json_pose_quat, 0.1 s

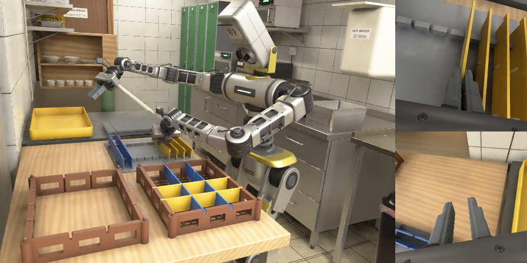R 574 -448 227, 75 16 -64, 21 -98 0, 20. L 364 -229 50, -17 -70 -69, -97 24 0, 3. Base. Camera 1075 920 497, -60 -75 -28, -79 61 6
{"right": {"position": [0.574, -0.448, 0.227], "rotation": [0.044, -0.901, -0.093, -0.421], "gripper": 0.020}, "left": {"position": [0.364, -0.229, 0.050], "rotation": [0.308, 0.567, -0.725, 0.241], "gripper": 0.003}, "base": [0.000, 0.000, 0.000]}

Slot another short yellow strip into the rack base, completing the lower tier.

{"left": {"position": [0.365, -0.224, 0.084], "rotation": [0.308, 0.568, -0.725, 0.241], "gripper": 0.000}}
